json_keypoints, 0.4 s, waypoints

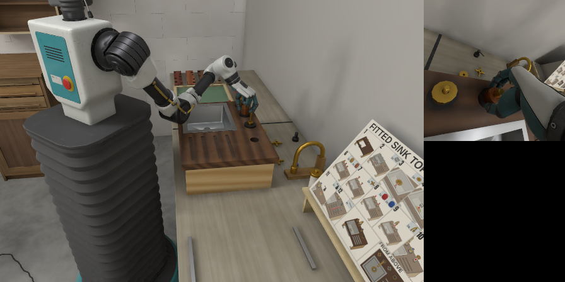R 542 -316 182, 0 0 -100, 25 -97 0, 36, tips 14 21 125, 25 72 125, 6 72 125, -10 42 56, -22 41 51. Base. Camera -581 -839 786, 72 45 -54, 53 -85 1
{"arm": {"points": [542.2, -316.6, 301.8, 534.9, -289.1, 181.8, 549.2, -343.7, 181.7], "thumb": [14.4, 20.6, 124.7], "index": [24.8, 72.0, 125.1], "middle": [5.6, 72.0, 125.2], "ring": [-10.0, 42.4, 56.0], "little": [-21.8, 41.4, 51.0]}, "base": [0.0, 0.0, 0.000]}

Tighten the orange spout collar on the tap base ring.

{"arm": {"points": [541.7, -316.3, 302.1, 516.2, -303.7, 182.2, 566.0, -328.8, 181.9], "thumb": [14.4, 21.5, 124.7], "index": [23.8, 72.0, 125.1], "middle": [6.6, 71.8, 125.2], "ring": [-9.9, 39.9, 61.8], "little": [-20.8, 39.2, 56.2]}, "base": [0.1, 0.2, 0.000]}
